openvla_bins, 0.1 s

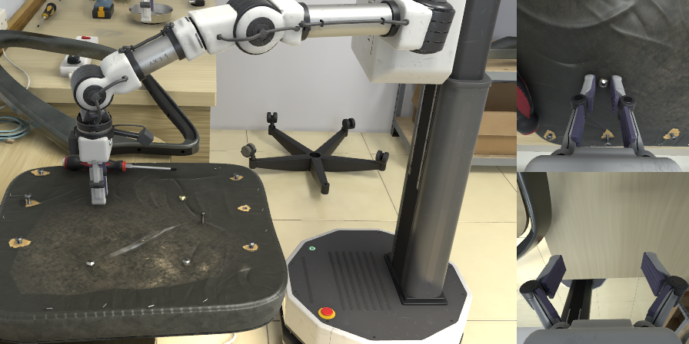R -302 -426 1819, -5 87 49, -6 -49 87, 96. L -307 40 1288, -5 87 49, 8 49 -87, 20. Camera 767, 5 -87 -49

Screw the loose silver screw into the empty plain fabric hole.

128 128 128 128 128 128 255 127 128 127 126 159 145 21
